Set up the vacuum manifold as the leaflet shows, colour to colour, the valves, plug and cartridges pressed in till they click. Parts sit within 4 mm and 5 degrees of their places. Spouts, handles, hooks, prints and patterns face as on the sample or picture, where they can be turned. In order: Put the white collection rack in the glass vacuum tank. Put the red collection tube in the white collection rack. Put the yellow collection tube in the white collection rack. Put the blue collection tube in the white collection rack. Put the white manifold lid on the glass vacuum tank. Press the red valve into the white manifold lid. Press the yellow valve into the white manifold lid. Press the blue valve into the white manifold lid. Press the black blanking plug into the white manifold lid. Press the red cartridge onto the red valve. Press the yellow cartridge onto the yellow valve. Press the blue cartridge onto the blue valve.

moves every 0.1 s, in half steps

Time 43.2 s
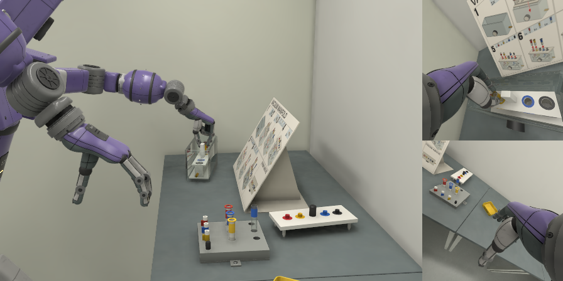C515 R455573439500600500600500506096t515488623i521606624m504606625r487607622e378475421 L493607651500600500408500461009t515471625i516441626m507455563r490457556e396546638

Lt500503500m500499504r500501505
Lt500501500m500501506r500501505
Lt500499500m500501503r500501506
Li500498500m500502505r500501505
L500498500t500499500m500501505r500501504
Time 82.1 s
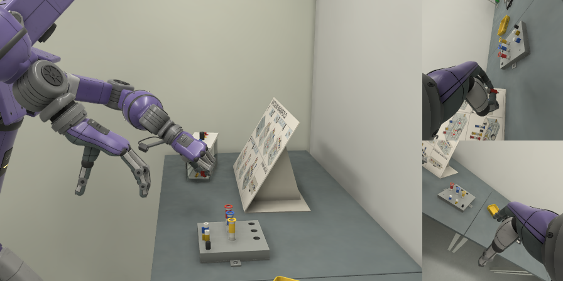C515 R453573449500600500600500506096t515488623i521606624m504606625r487607622e376475431 L496605561552583522443515581002t517467606i518443608m506457569r490459561e421559632

L499474606500504500500
L499474606500506500500
L499474606
L501474607502504501500
L501474607502504501500
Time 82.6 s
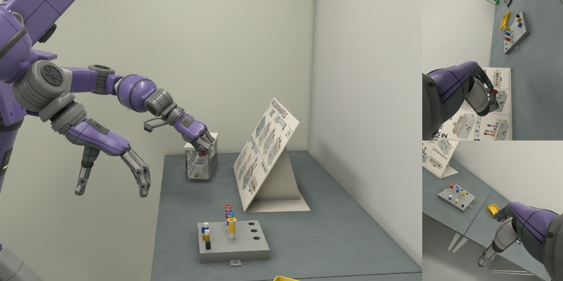C515 R453573449500600500600500506096t515488623i521606624m504606625r487607622e376475432 L496598590553583520446514583002t517467606i518443608m506457569r490459561e403547645

L500474604500504500500
L500476604499504502500
L499476606500504503500
L499474609502506501500
L499474606500506500500
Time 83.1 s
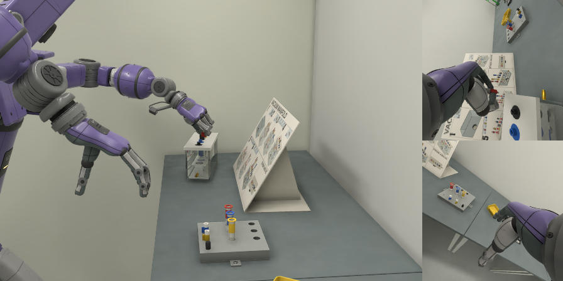C515 R453573449500600500600500506096t515488623i521606624m504606625r487607622e376475432 L496591619553583518450514585002t517467606i518443608m506457569r490459561e390542650

L499476603500506500500
L499480603
L499486603500504500500
L500494604500506500500e512496497
L500504604
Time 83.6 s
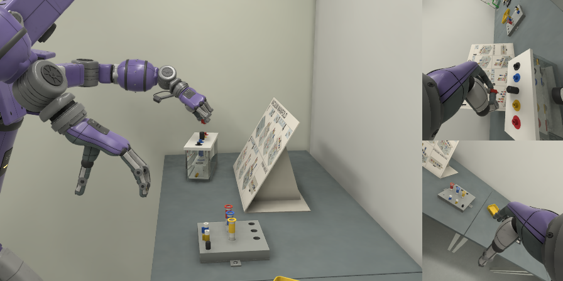C515 R453573449500600500600500506096t515488623i521606624m504606625r487607622e376475431 L495587648554583514454515588002t517467606i518443608m506457569r490459561e389541650

L500524587501504498500
L498546570
L499544542
L501534516502500501500
L500518503
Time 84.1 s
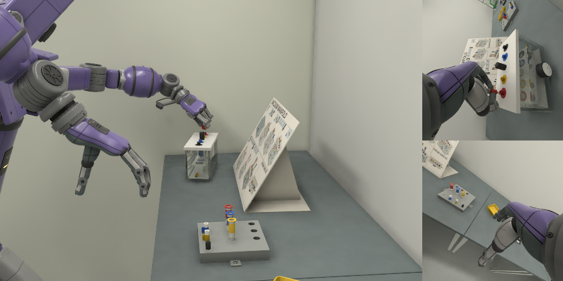C515 R453573449500600500600500506096t515488623i521606624m504606625r487607622e376475431 L495596660554583513456515589002t517467606i518443608m506457569r490459561e395545648

hold
hold
hold
L501504498500496500500
L501508498500492500500
L500514500
